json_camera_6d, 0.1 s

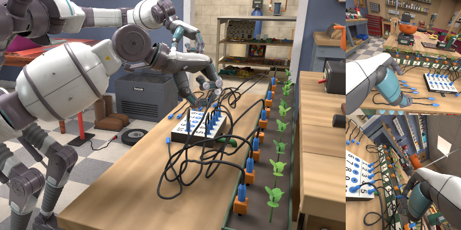R 100 -32 768, 52 84 14, 76 -53 38, 0, tips 26 42 133, 27 67 136, 8 56 79. L 59 -240 1203, -6 95 -32, -100 -3 9, 50, tips 21 -9 153, 21 -106 154, 8 -54 93. Base. Camera 409, 0 -93 -37
{"right": {"position": [0.100, -0.032, 0.768], "rotation": [-0.392, 0.092, 0.915, 0.760, -0.528, 0.378], "gripper": 0.000, "thumb": [0.026, 0.042, 0.133], "index": [0.027, 0.067, 0.136], "middle": [0.008, 0.056, 0.079]}, "left": {"position": [0.059, -0.240, 1.203], "rotation": [-0.074, -0.324, -0.943, -0.996, -0.030, 0.088], "gripper": 0.050, "thumb": [0.021, -0.009, 0.153], "index": [0.021, -0.106, 0.154], "middle": [0.008, -0.054, 0.093]}, "base": [0.000, 0.000, 0.000]}

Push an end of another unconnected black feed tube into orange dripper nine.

{"right": {"position": [0.122, -0.030, 0.760], "rotation": [-0.422, 0.238, 0.875, 0.697, -0.533, 0.480], "gripper": 0.000, "thumb": [0.027, 0.054, 0.128], "index": [0.029, 0.056, 0.130], "middle": [0.008, 0.056, 0.079]}, "left": {"position": [0.059, -0.240, 1.203], "rotation": [-0.074, -0.325, -0.943, -0.996, -0.031, 0.089], "gripper": 0.050, "thumb": [0.022, -0.010, 0.153], "index": [0.021, -0.106, 0.154], "middle": [0.008, -0.054, 0.093]}, "base": [0.000, 0.000, 0.000]}
